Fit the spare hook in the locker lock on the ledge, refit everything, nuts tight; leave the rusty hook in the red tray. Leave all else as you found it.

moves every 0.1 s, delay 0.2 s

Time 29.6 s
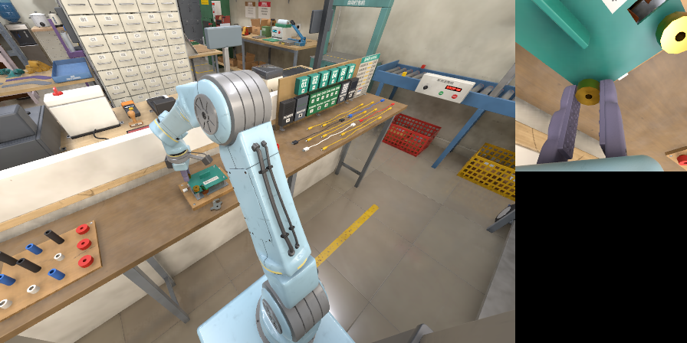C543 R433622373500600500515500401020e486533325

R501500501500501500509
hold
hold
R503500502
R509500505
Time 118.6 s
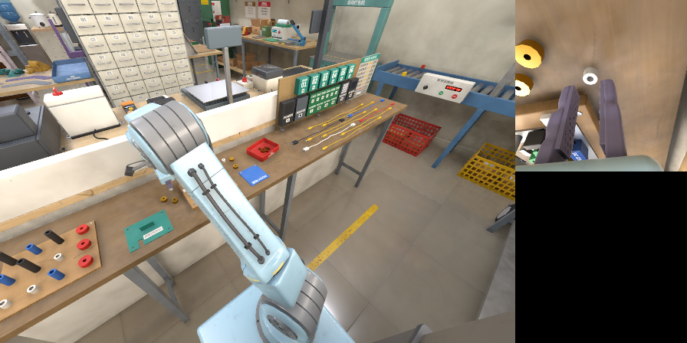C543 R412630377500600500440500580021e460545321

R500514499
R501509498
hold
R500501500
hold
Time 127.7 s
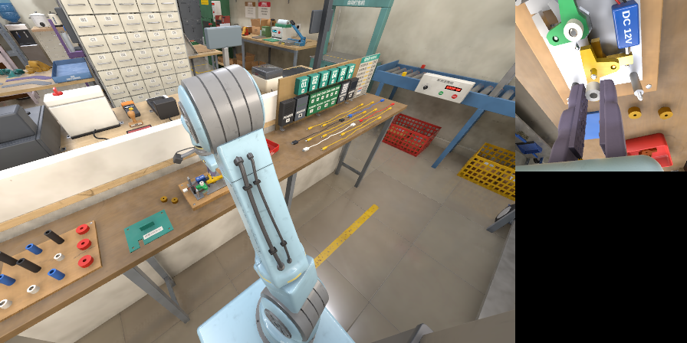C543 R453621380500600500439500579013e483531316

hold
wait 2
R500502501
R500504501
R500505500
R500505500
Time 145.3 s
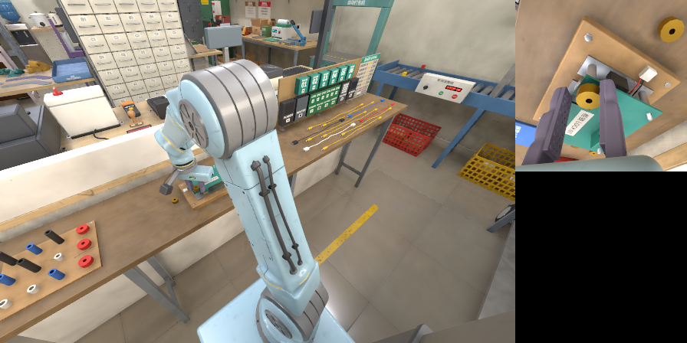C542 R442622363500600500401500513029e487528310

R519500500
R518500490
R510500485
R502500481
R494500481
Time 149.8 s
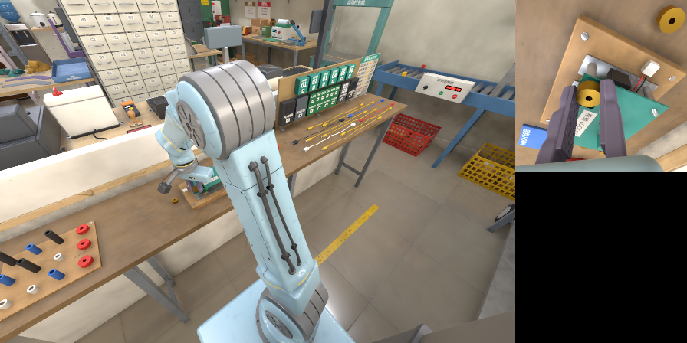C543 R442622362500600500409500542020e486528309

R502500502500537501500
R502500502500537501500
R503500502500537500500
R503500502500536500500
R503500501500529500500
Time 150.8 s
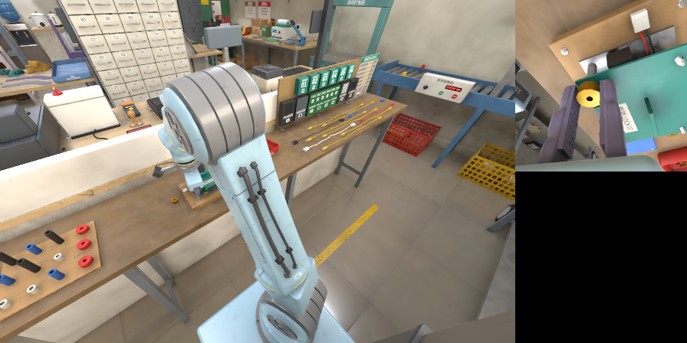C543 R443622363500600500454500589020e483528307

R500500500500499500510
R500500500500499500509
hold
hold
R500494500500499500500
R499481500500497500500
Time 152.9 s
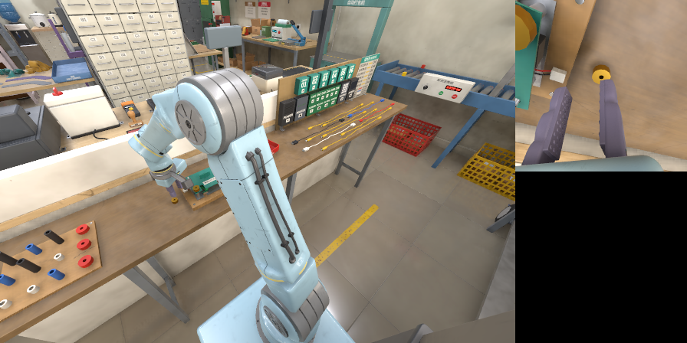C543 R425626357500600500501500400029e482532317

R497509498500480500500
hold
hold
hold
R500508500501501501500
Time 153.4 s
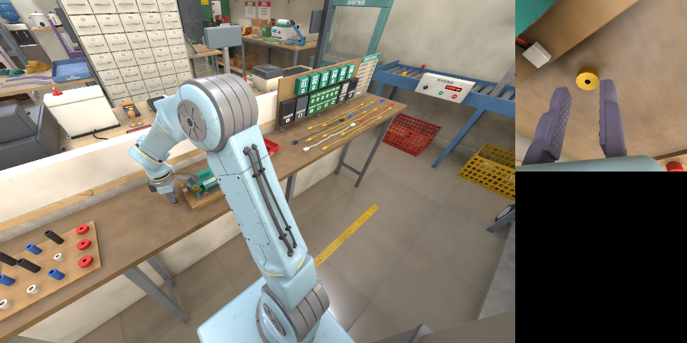C543 R424630356500600500527500404029e481534321

R500515500
R500514501
R499508501
hold
R500501500
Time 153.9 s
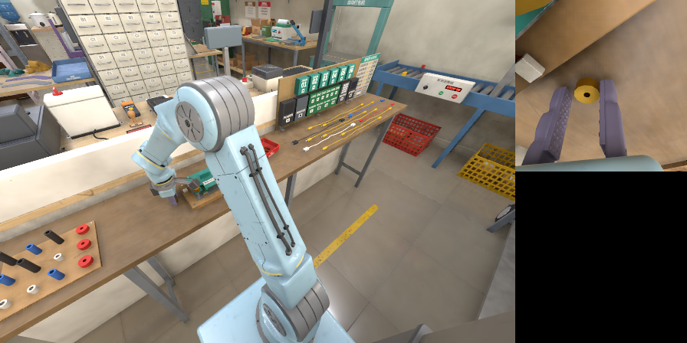C543 R423635356500600501527501404029e479535323

hold
hold
R500500500500500500472
hold
hold
hold
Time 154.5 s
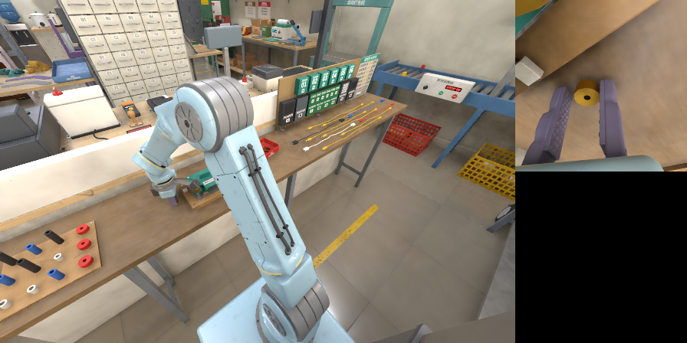C543 R423635356500600501527501404020e479535323

hold
hold
R500498501
R501487502
R503474506500502500500
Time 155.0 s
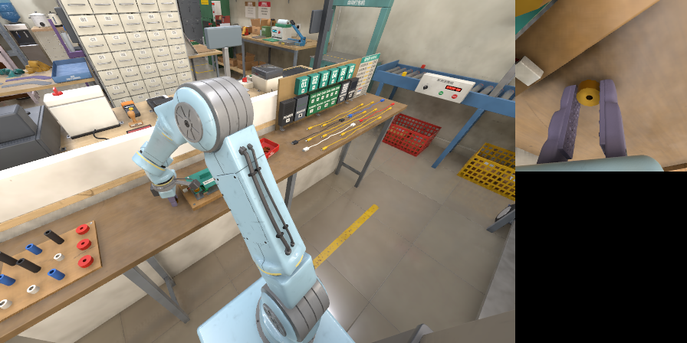C543 R423635356500600501527501404020e479535323

R509463517500505500500
R517460529500508500500
R521467534500508500500
R519478531500507500500
R512496521
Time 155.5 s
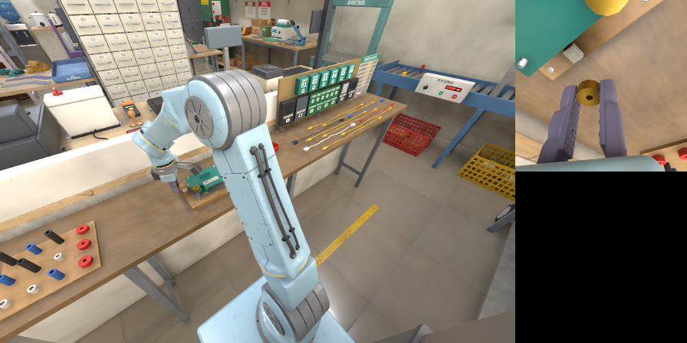C543 R429619366499600501518501402020e487531320

R506508510500502500500
R501509503
R500503500
hold
hold
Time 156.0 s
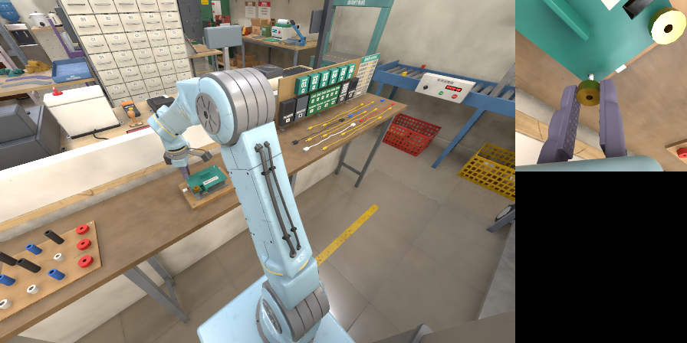C543 R433618373499600501513501401020e487532323

R500503500
R500506501
R500507501
R500506500499503500500
R498504500500519500500
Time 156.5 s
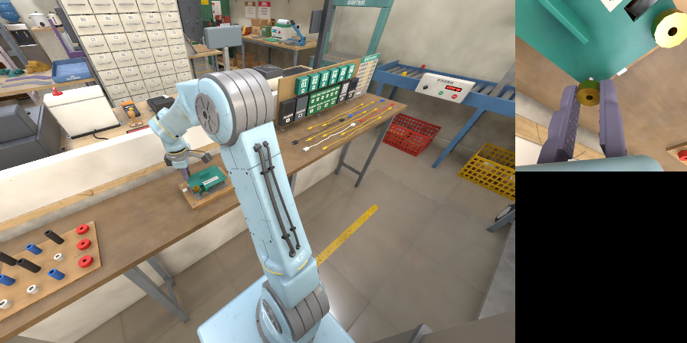C543 R433620373499600500512501401020e487533324

R497502501500538500500
R496501501500548500500
R496501502500551500500
R497501501500535500500
R499501501500514500500
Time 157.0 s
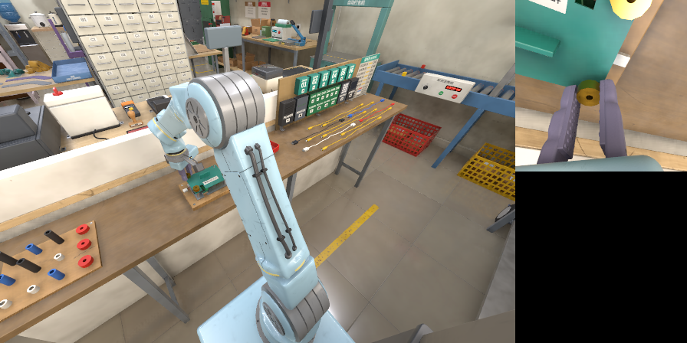C542 R431621374500600500443500418020e483534322

hold
R500501500
R500501500500500500510
R500501500500500500509
hold
hold
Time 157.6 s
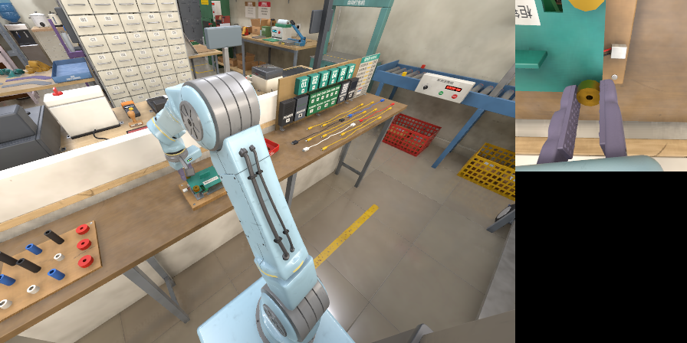C543 R431621374500600500438500422023e482534322

hold
R497500505
R493501510
R497501515
R505501517
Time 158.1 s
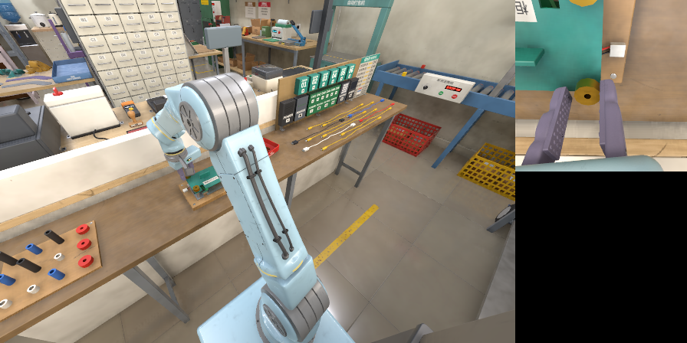C542 R429621376500600499438499421029e481535323

R514501514
R519501508
R519501498
R518501489
R510500485
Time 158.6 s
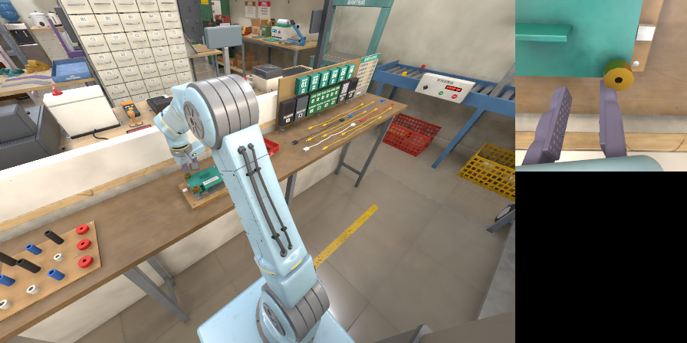C543 R435621381499600500438500422029e483535325

R502500483
R494500483
R487500485
R483500494
R480500503
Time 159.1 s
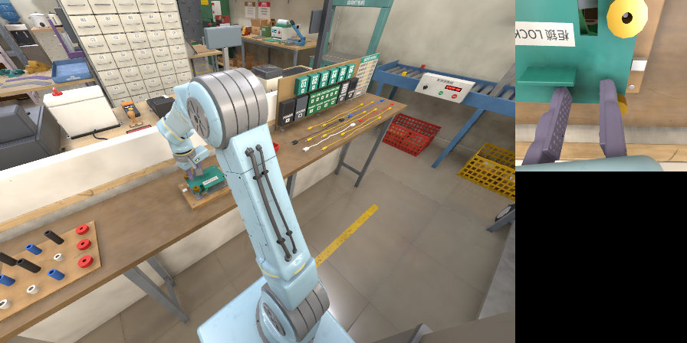C542 R436622373500600500438500422029e484532320

R482500512
R489500514
R497500516
R506500517
R514500513
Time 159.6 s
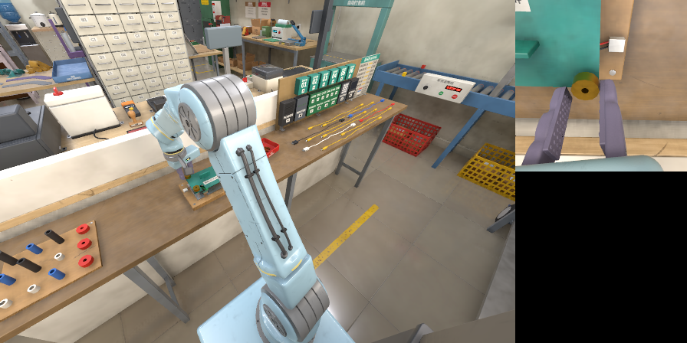C542 R429621377500600499438499421029e480536324

R518500506
R518500497
R518500489
R509500485
R501500483
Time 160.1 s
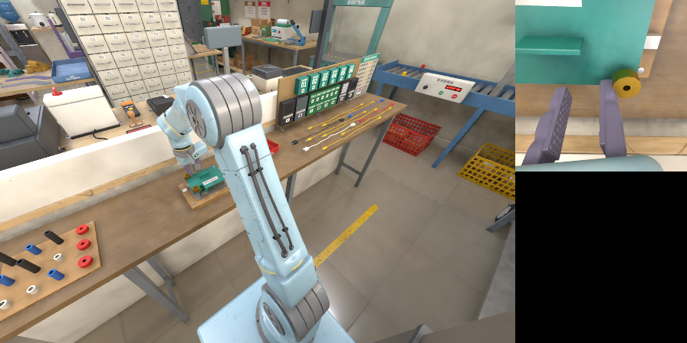C543 R437622379499600500438500422029e484534324

R493500483
R486500485
R483500494
R480500504
R483500513
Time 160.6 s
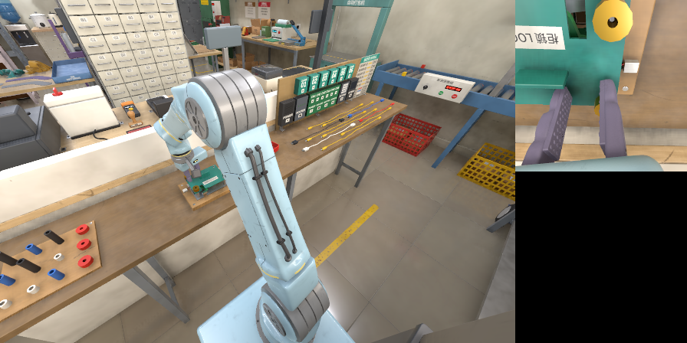C542 R433622373500600500438500421029e483533321

R489501514
R498501516
R507501517
R516501514
R521500508500499500500
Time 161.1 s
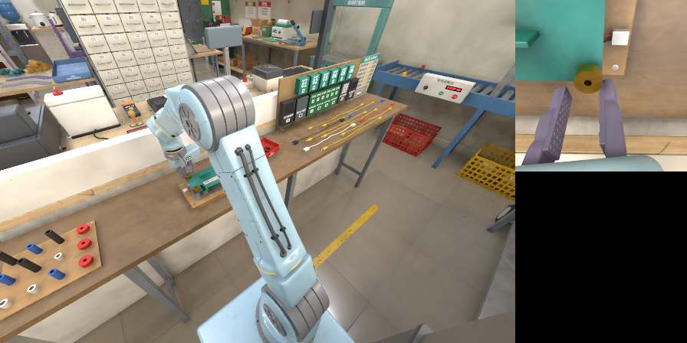C543 R431622380499600500438500421029e480536325

R520500499500491500500
R517500492500480499500
R509500488500475499500
R503500484500474500500
R496500484500474500500
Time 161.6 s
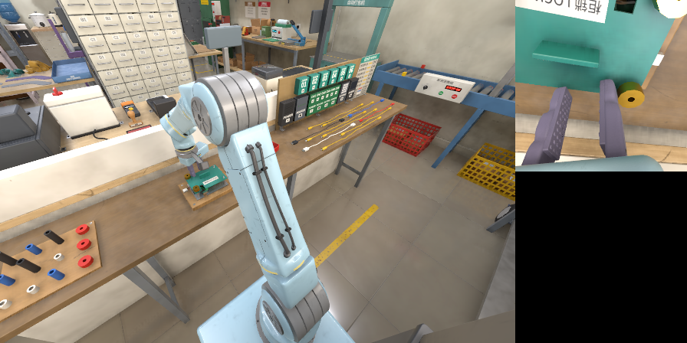C543 R438622378500600500459500409029e486533324

R490500485500474500500
R488500492500474500500
R488500499500475500500
R493500503500483500500
R498500501500493500500
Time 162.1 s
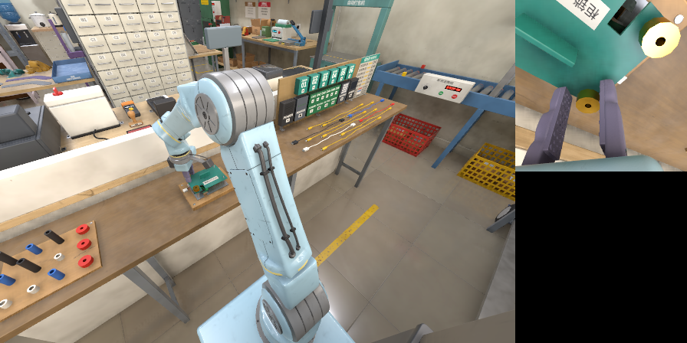C543 R433622373500600500511500401029e487533324

hold
hold
R500500500500500500472
hold
hold
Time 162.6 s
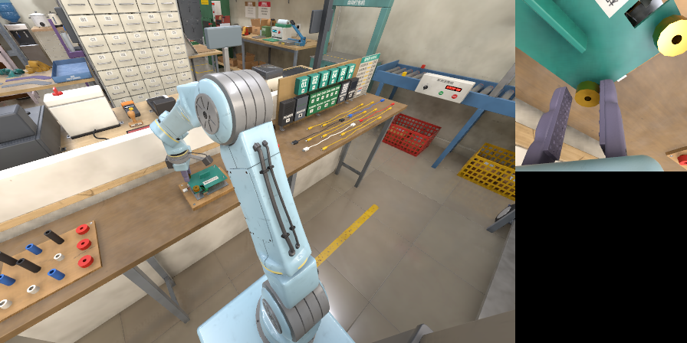C543 R433622373500600500514500401027e487533324

hold
hold
hold
R499500499500506500500
R498500500500521500500
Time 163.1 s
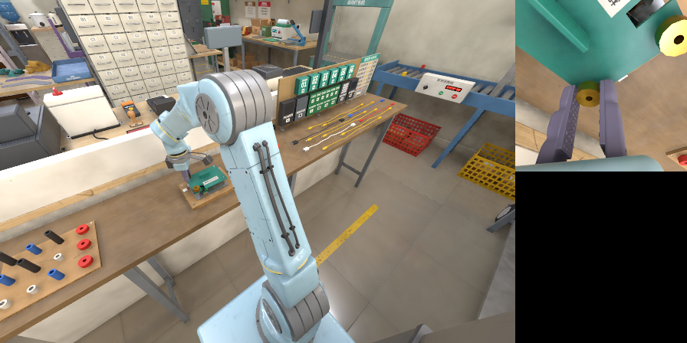C543 R433622373500600500514500401020e487533324

R497500500500532500500
R497500501500536500500
R497500501500537500500
R497500502500537500500
R497500502500537500500
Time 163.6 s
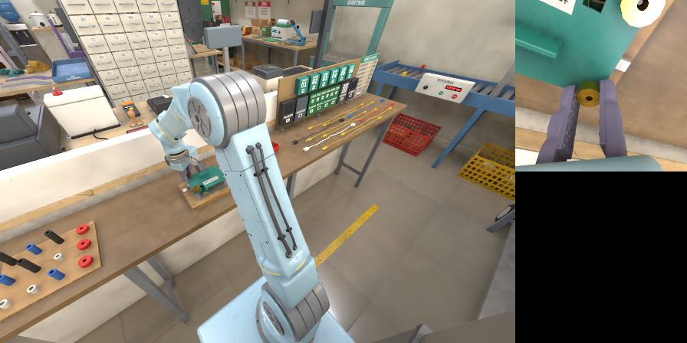C543 R432622373500600500460500408020e483534323

R497500502500537500500
R498500502500537500500
R498500503501536501500
R499500503501533501500
R499500502500525500500
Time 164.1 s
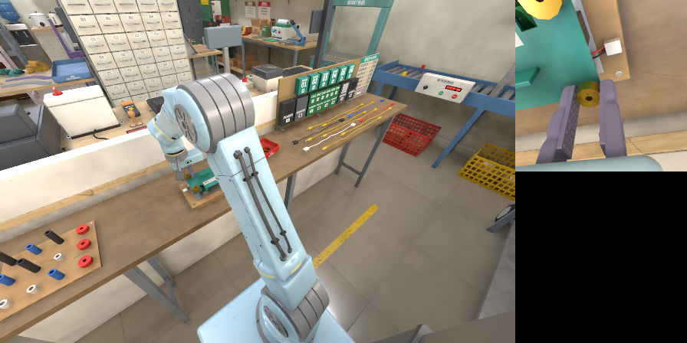C543 R430622375500600500408500460020e479534321

R500500500500499500500
hold
hold
hold
hold
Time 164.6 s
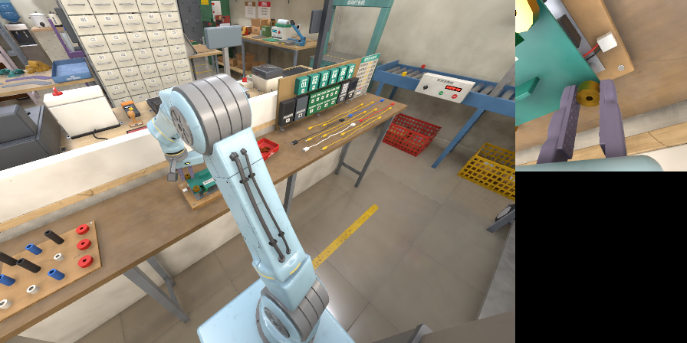C543 R430622375499600500407500464020e479534320

R500500501500515500500
R499500503500530500500
R500500503500537500500
R500500503500535500500
R501500502500523500500
hold
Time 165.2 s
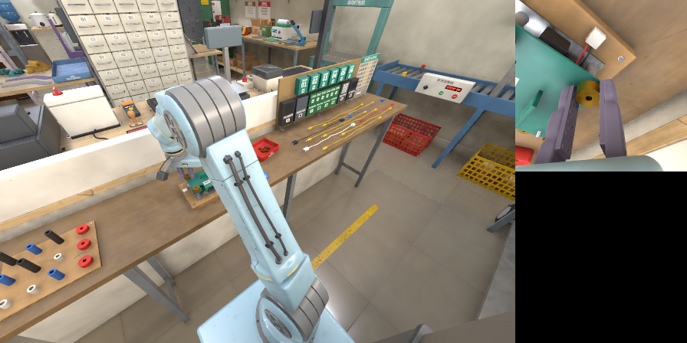C542 R430622376500600500401500510021e476535319

hold
hold
R500500500500500499510
R500500500500500500508
hold
R501500500
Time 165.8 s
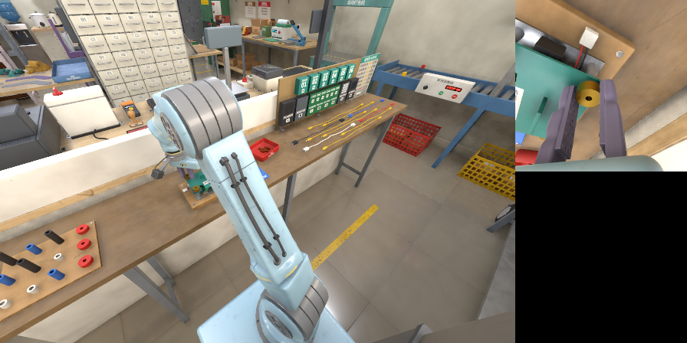C543 R430622376500600500402500518029e475535319

R501494500
R500482500
R507480509500493499500
R521491523500481499500
R530505533499470500500
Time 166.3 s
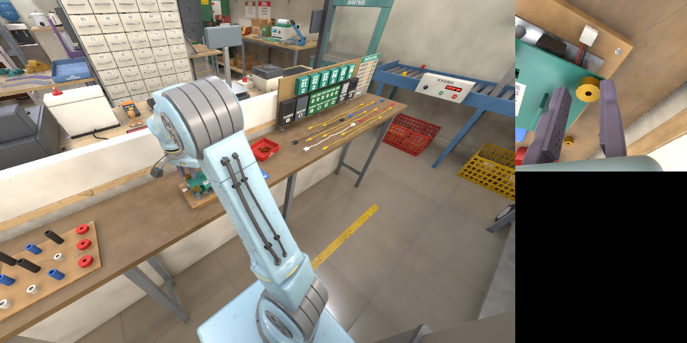C542 R430617377500600501401500516029e477534318

R534509535499461500500
R532511534500457500500
R531511533500456500500
R531512533500455500500
R531514534500454500500
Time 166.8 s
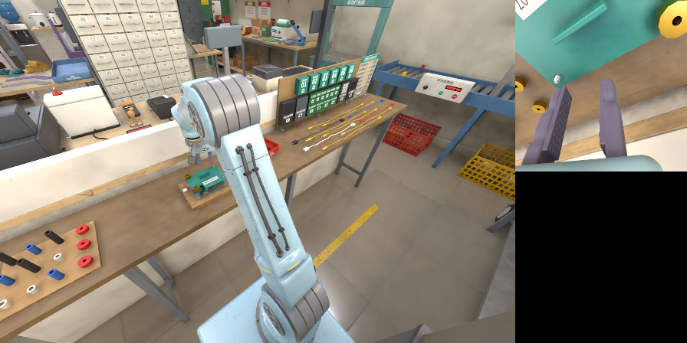C543 R446620394500600500411500454029e485537331

R532515535500456500500
R531516532500463500500
R524515525500475500500
R515510515500485500500
R506505506500494500500
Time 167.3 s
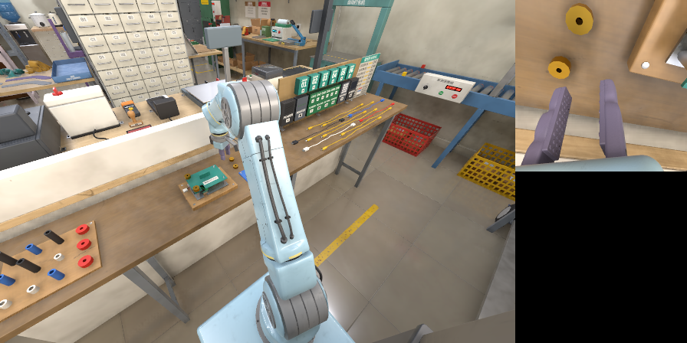C543 R464628413500600500471500404029e494544346

hold
hold
R499508500
R500516500501501500500
R500515501
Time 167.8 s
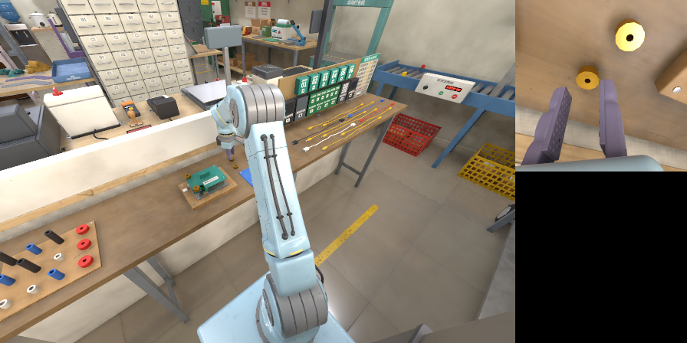C542 R465630415500600500476500403029e495545348

R501508501
R500503501
hold
R500500500
hold
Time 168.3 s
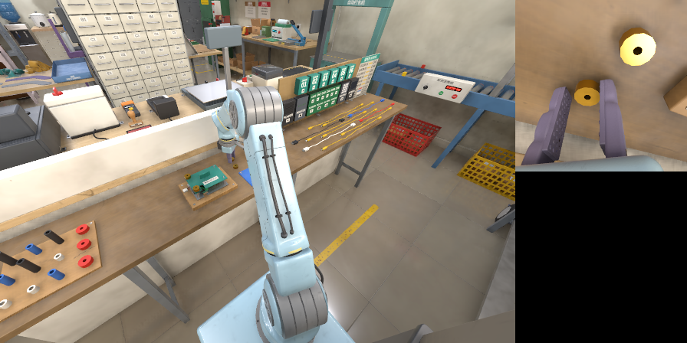C543 R465635415500600501476501403029e495547349

R500500500500500500471
hold
hold
hold
hold
hold
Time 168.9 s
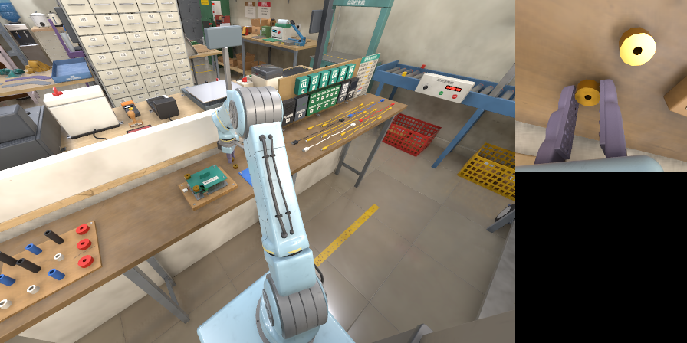C543 R465635415500600501476501403021e495547349

R500498500
R500490500
R498481497500501500500
R491473484500503500500
R483470469500505500500
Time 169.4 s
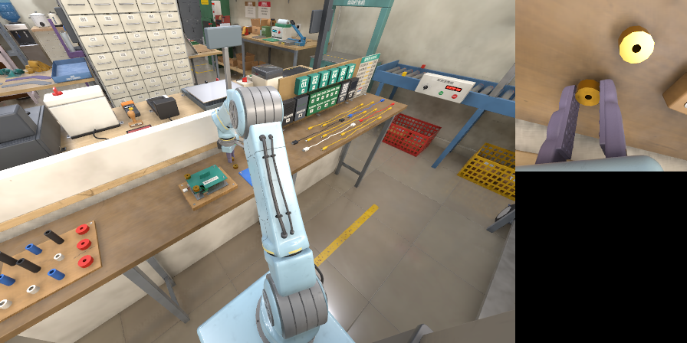C543 R465632415500600501475501403020e495545347

R479470460500506500500
R478473459500507500500
R479480463499506500500
R482489469499504500500
R489501480
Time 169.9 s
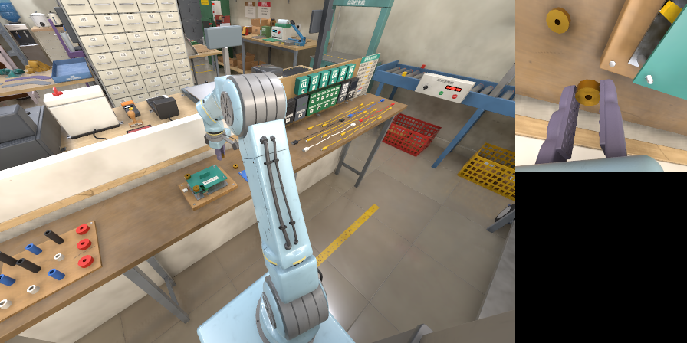C542 R455616395500600501465501406020e493534331

R495508491500501500500
R499509498
hold
hold
R500500500
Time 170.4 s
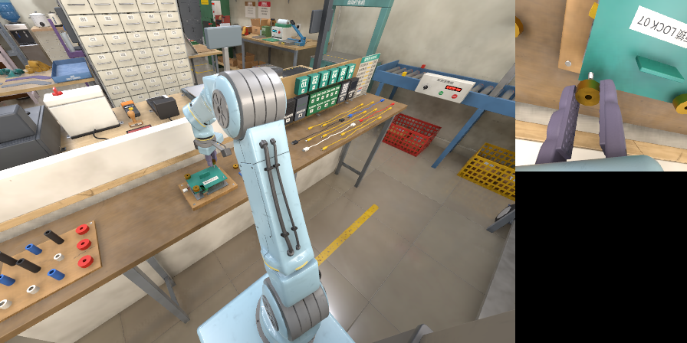C543 R452618390500600500462500407020e492533328

hold
R500503500
R500506500
R500506500
R500505500500503500500
R499504501500520500500
R497502502500538500500
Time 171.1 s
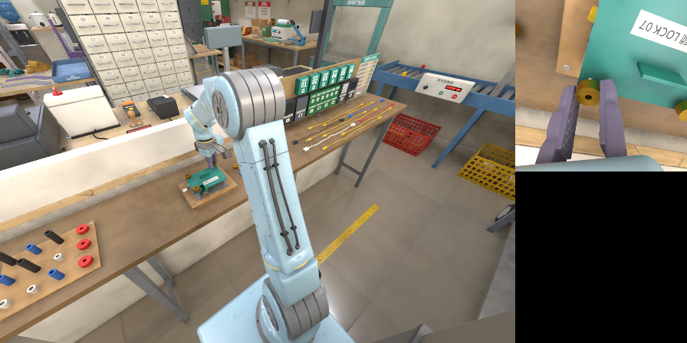C542 R452621390500600500461500408020e492534329

R497501503500549500500
R497501504501552500500
R498501503501534500500
R499501501500513500500
R499501500500503500500
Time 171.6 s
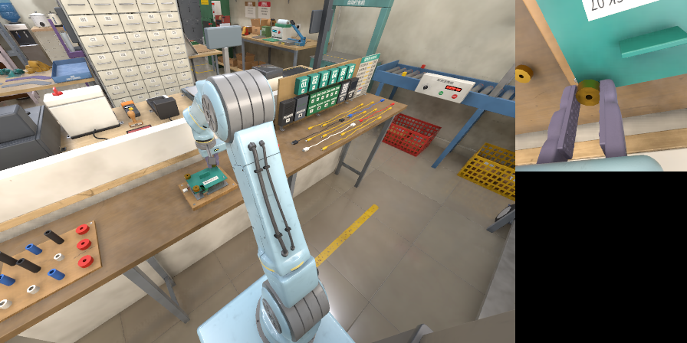C543 R451621391500600500408500460020e487535327

hold
hold
R499501500500500500510
R499501500500500500508
hold
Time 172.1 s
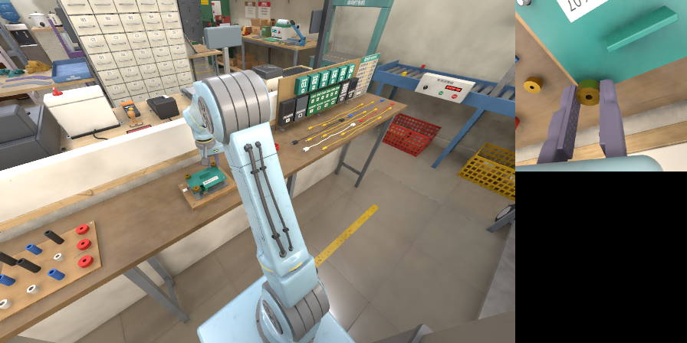C543 R451621391500600500407500463022e486535327

hold
R500500501
R500500506
R500500512
R505500514
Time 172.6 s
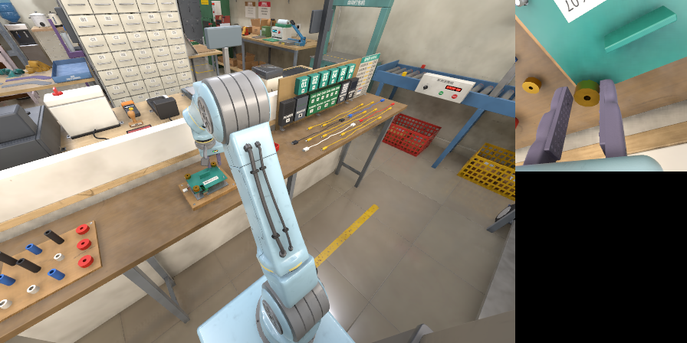C542 R450621392500600500407500462028e486535328

R513500512
R518500505
R517500497
R513500489
R509500482
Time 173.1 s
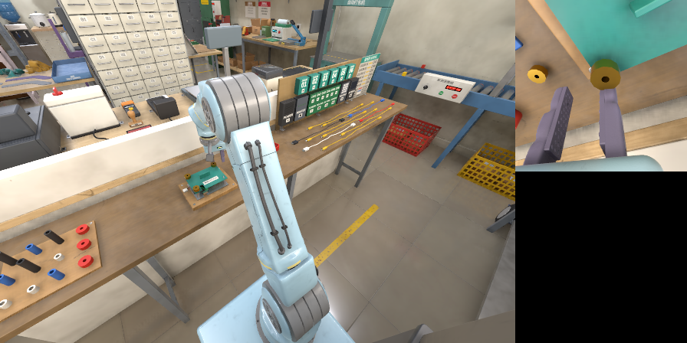C543 R456621396500600501407500463028e488536330

R500500481
R493500483
R485500487
R479500493
R480500504
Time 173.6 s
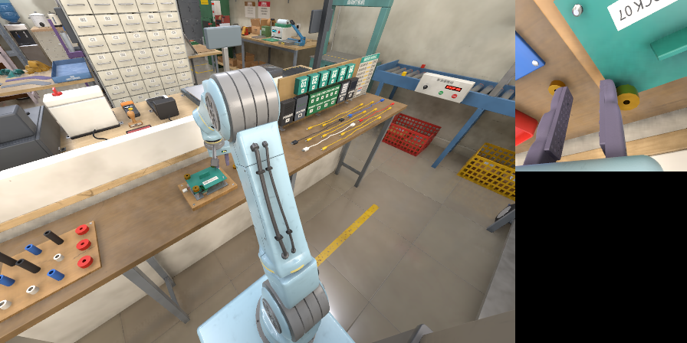C542 R457621389501600500407501463028e489533325

R485500515501499501500
R493500519
R498500517
R506500515
R513500511
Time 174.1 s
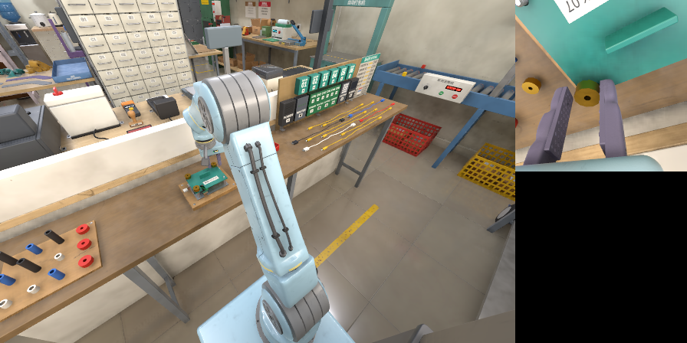C542 R450621393500600500408500462028e486536330

R517500503
R516500496
R513500488
R509500481
R499500482
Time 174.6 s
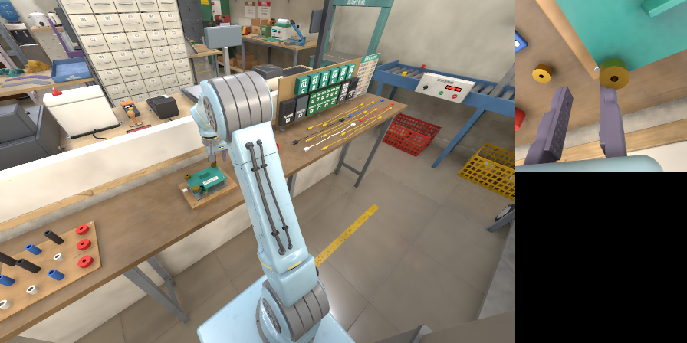C543 R457622395500600501407500462028e489535329

R492500484
R484500488
R479500493
R479500504
R485500515
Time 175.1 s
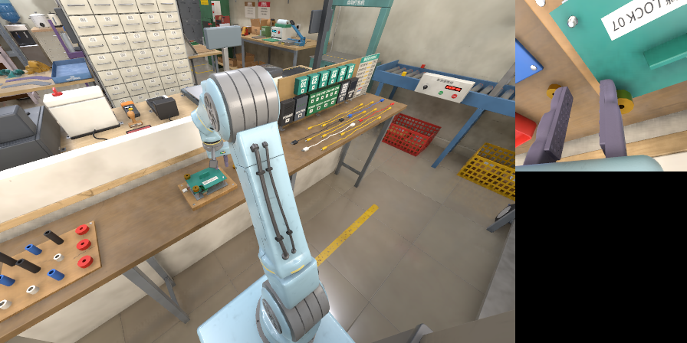C542 R456622388501600500407501462028e488533325

R493501519
R498500517
R506500515
R514500511
R520500503
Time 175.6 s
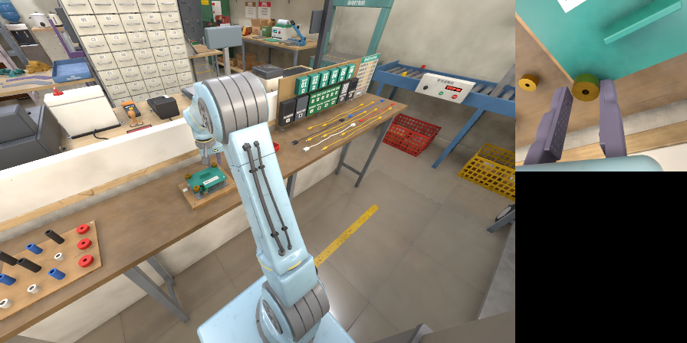C543 R450622394500600500408500462028e486536330

R520500497500499500500
R516500489499490500500
R509499485500479500500
R501500485500474500500
R494500485500474500500
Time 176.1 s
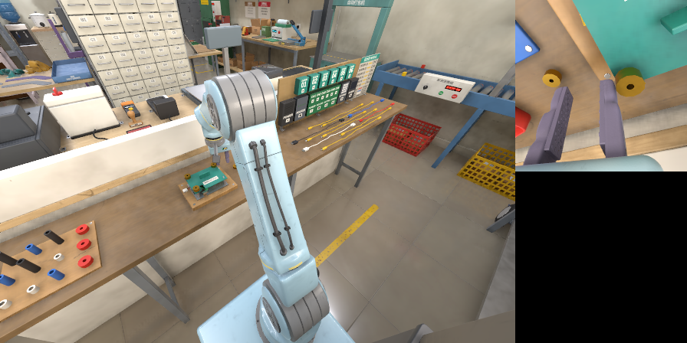C543 R459622393500600500414500448028e491534328

R487500488500474499500
R483500492500473499500
R485500500500474500500
R489500505500475501500
R495500505500484500500
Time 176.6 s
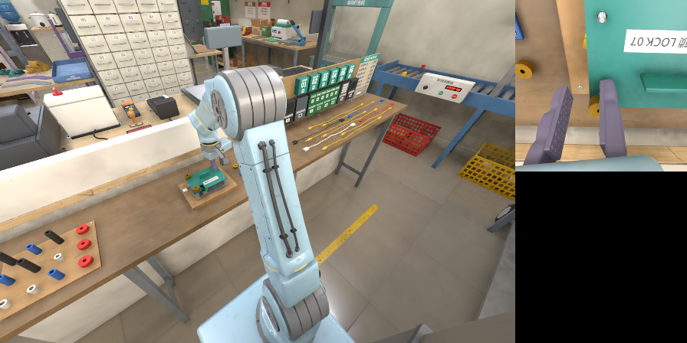C542 R453622388500600501449501414028e492533327

R498500502500494500500
hold
hold
R500500500500501500472
hold
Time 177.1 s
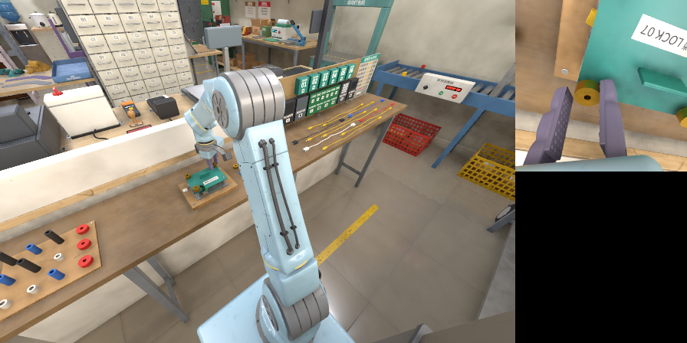C543 R452622389500600500463500407028e492534329

R500500500500500500500
hold
hold
hold
R500500500500502500500
